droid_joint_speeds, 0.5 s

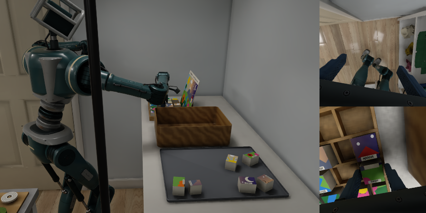R joints 66 47 -69 88 -107 92 83, 508 -279 49, 0 0 -100, -71 -70 0, 50. L joints 101 65 -91 121 -81 95 -99, 379 263 191, 0 0 -100, 42 -91 0, 110. Torso joints 404. Base. Camera -613 -1199 630, 72 60 -35, 65 -76 1

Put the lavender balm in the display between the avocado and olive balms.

[0.22, 0.19, 0.16, 0.25, 0.22, 0.34, 0.08, 0.38, 0.00, 0.00, 0.00, 0.00, 0.00, 0.00, 0.00, 0.00, 0.000, 0.000, 0.000, 0.000]
